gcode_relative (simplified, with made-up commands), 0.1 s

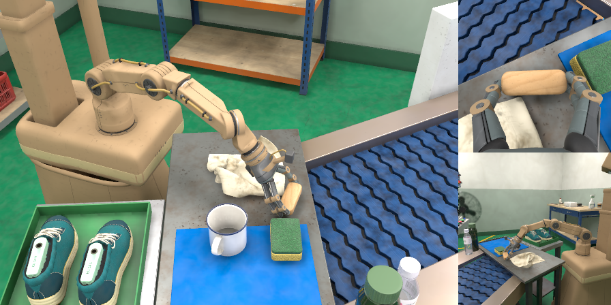R 611 -123 752, 62 0 -79, 0 -100 1, 90, tips 0 -54 123, 10 51 123, -10 51 123. Camera 806 -909 1586, -30 69 -65, 93 37 -3

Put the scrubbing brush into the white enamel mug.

G91 G1 X-0.8 Y-0.2 Z2.1 A0.0 B0.0 C0.0 S75.0
